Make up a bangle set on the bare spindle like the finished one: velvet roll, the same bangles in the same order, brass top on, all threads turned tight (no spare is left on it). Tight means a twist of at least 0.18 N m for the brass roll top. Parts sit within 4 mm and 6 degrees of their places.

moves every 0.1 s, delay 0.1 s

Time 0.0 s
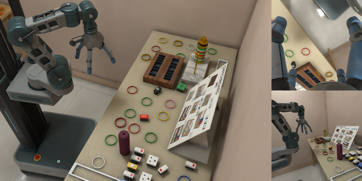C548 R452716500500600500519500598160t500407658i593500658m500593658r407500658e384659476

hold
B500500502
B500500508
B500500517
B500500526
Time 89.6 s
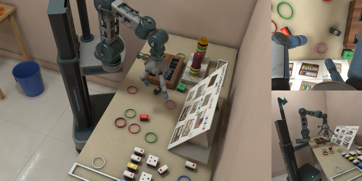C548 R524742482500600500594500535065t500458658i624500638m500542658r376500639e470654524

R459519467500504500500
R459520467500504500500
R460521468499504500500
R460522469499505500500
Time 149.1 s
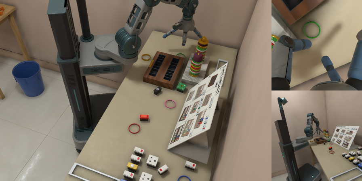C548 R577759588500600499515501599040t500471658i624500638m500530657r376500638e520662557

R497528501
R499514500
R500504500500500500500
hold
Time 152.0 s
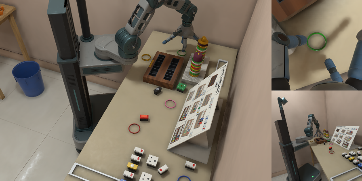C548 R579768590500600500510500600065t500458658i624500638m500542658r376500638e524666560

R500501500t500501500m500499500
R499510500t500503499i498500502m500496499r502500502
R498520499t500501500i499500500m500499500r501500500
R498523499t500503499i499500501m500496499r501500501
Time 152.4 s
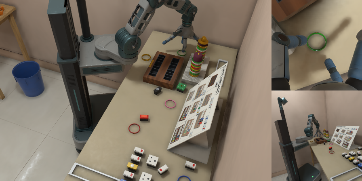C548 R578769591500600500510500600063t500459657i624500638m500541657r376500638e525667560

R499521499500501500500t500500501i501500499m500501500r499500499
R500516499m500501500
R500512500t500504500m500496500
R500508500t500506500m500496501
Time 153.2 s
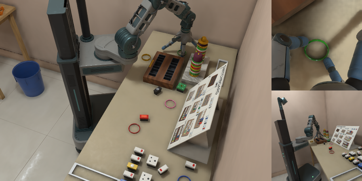C548 R578779590500600500511500599056t500462658i624500638m500537657r376500638e529670562

Ri495500504m500497500r505500504
Ri495500504r505500504
hold
Ri496500503r504500503
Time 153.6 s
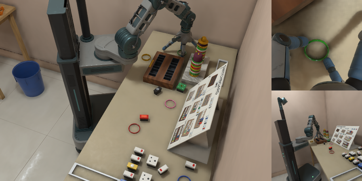C548 R578779590500600500511500599055t500462657i619500642m500536657r382500643e529670562

Ri496500503
R500501500
R500497500
R499493500
R499488500m500496499
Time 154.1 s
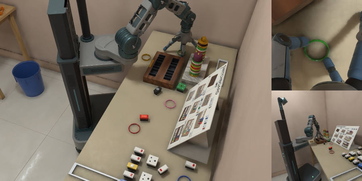C548 R578779590500600500511500599055t500463657i614500646m500537657r386500646e528669562

R500481500500501500500m500495499
R502472499500504500500t500502500
R504459498500508500500
R506450496500512500500
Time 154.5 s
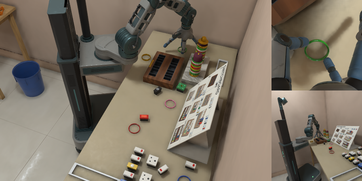C548 R578771590500600500513500599055t500463657i614500646m500537657r386500646e525667560

R509445493500514500500
R513445490500515500500
R516446486500515501500
R519449482500515501500e503500493
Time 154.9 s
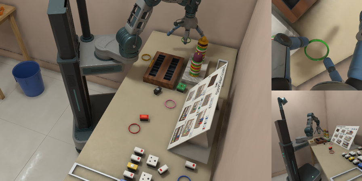C548 R582749587501600500532499595055t500463658i614500646m500537657r386500646e520661556

R521452476499515501500e506502493
R522456470499515500500
R521462464500515500500
R519468458500515500500
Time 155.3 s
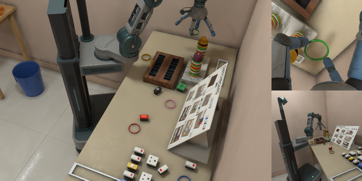C548 R590728577500600500552500585055t500463658i614500646m500537657r386500646e522661553

R515477449500515500500e508500490
R509486445500515500500e503496495
R500497445500515500500e495494493
R492507446500515500500e490495486
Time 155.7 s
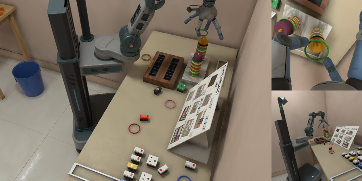C548 R596718557500600500569500572055t500463658i614500646m500537657r386500646e524661549

R486518448500515500500e485495482
R484524457500513500500
R487525473500508500500
R492522485
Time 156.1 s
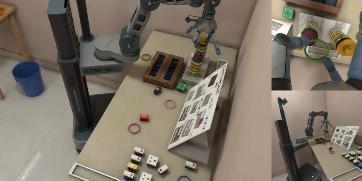C548 R591724536500600500583500556055t500463658i614500646m500537657r386500646e519659543

R496513494
hold
hold
hold
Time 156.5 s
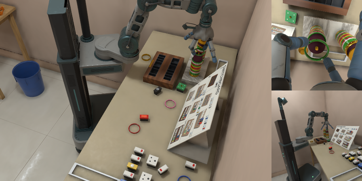C548 R588730532500600500584500554055t500463658i614500646m500537657r386500646e517659541

R501507500
R501514501
R501519500
R501520500
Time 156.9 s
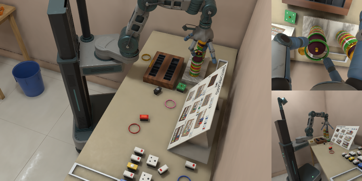C548 R588733533500600500584500554055t500463658i614500646m500537657r386500646e517659541

R500520500
R499518500
R499511500
hold
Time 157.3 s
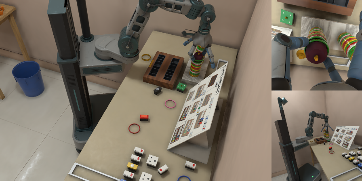C548 R589741533500600500584500554055t500463658i614500646m500537657r386500646e519660540

hold
hold
Rt500499500i499500501m500499500r502500501
Rt500489502i494500504m500512503r506500504
Rt500470505i487500508m500535505r513500508
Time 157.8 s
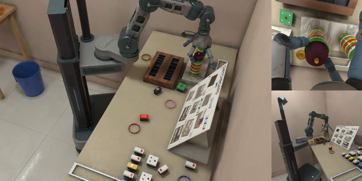C548 R588742532500600500584500554060t500460658i612500647m500539658r388500647e519660540

Rt500456502i483500510m500550501r517500510
Rt500459497i485500508m500540498r515500508
Ri491500504m500524495
Rt500488496m500512496
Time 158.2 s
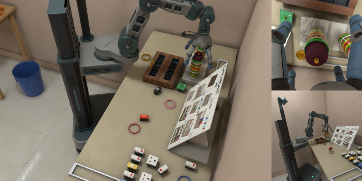C548 R588742532500600500584500554152t500414660i596500657m500585660r404500657e519660540

Rm500507498
hold
R500495500t500512500i488500500m500489500r512500500
R500485500m500488500
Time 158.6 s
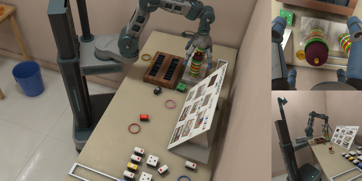C548 R588742532500600500584500554160t500407657i593500657m500593658r407500658e519660540

R497481501t500512500i489500500m500490500r511500500
R490486503t500511499i489500499m500491499r510500499
R478494507500501500500t500512500i489500500m500490500r511500500
R464502511500502500500t500512500i489500500m500490500r511500500
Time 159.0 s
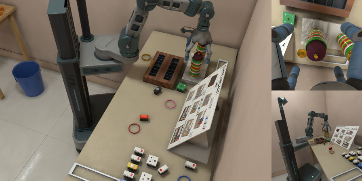C548 R586736533500600500584500554133t500426657i577500658m500578658r422500658e516658541

R454508516500503500500t500513500i488500500m500489500r511500500
R450512520500503501500t500512500i489500500m500490500r511500500
R450515523500504501500t500512500i489500500m500490500r511500500
R451517525500504501500t500512500i488500500m500490500r511500500
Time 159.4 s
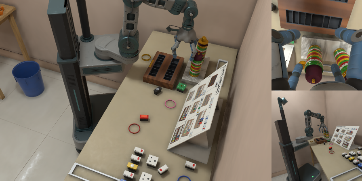C548 R564740542501600500587499549102t500443657i562500658m500564658r437500658e494654543

R452518527500503501500t500512500i488500500m500489500r511500500
R453518528501503501500t500511500i488500500m500489500r511500500e464504495
R456519529501503501500t500505500i488500500m500488500r512500500e470506489
R459520529501503501500t500503500i495500500m500488500r511500500e478506482
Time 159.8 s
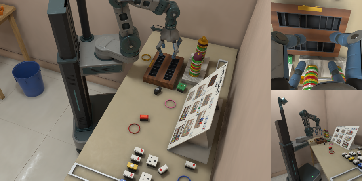C548 R547747552501600499589499545078t500456657i550500658m500553658r449500658e481655543

R463519529501503501500i494500500m500494500r506500500e491503474
R467517527i498500499m500498499r502500499e504497472
R471517524501502501500t500505499i491500498m500493498r507500498e512494479
R471519527501503501500t500501500i498500500m500497500r502500500e515494489
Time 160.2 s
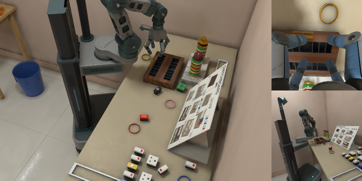C548 R532755564501600499591499542068t500458657i543500657m500545658r457500658e476657533

R469522531501503501500m500498500
R472524530501502501500
R480523522t500499500r499500500
R489517513i501500500
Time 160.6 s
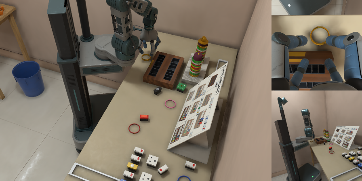C548 R521765576501600499592500539064t500459657i541500658m500542657r458500658e484654532

R495508506
hold
hold
R501500500
